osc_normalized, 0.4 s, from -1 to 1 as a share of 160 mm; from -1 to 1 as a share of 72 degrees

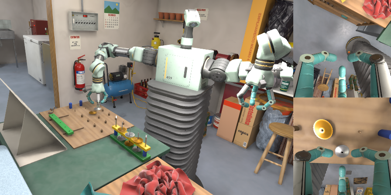R 278 -437 859, 0 0 -100, -65 -76 0, 50, tips 0 -33 134, 29 16 134, -28 17 134. L 323 420 1119, 0 0 -100, 64 -77 0, 31, tips 0 23 132, 20 -12 133, -20 -12 133. Base. Camera 1163 464 1410, -80 -49 -36, -54 84 8

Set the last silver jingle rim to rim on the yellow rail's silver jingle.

[-0.001, 0.001, -0.147, 0.000, 0.003, 0.000, 0.43, 0.000, 0.031, -0.006, -0.027, -0.010, -0.006, 0.025, -0.014, -0.003, 0.002, 0.000, 0.000, 0.000, 0.000, 0.000, 0.57, 0.000, 0.000, 0.000, 0.000, 0.000, 0.000, 0.000, 0.000, 0.000, 0.000, 0.000, 0.000]
